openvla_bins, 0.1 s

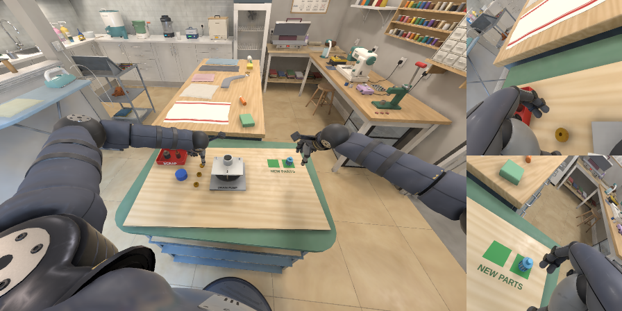R 294 3 670, 0 70 72, 12 -71 69, 59, tips 14 9 124, 24 84 126, 6 83 125, -10 40 66, -21 39 59. L -163 13 776, 0 70 71, 50 62 -61, 59, tips 14 -10 125, 24 -84 126, 7 -83 125, -10 -40 66, -21 -39 59. Base. Head 22 46. Camera 646, 0 -70 -72

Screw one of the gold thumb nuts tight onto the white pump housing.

128 128 128 128 128 128 156 128 128 128 128 128 128 128 128 128 128 128 128 128 128 128 127 131 131 129 127 128 156 128 128 128 128 128 128 128 128 128 128 128 128 128 128 128 128 128 128 128 128
